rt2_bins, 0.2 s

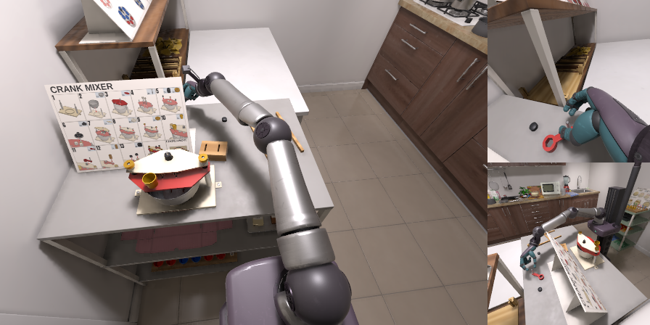R 829 330 77, -4 72 -70, 100 5 0, 28, tips 15 25 124, 24 68 125, 6 68 125, -10 40 66, -22 39 59. Base. Camera 19 146 634, 62 -7 -78, -11 -99 0

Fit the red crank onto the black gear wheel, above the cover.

0 128 128 115 128 128 128 180 128 128 128 128 128 128 128 128 128 128 128 128 128 128 128 128 128 128
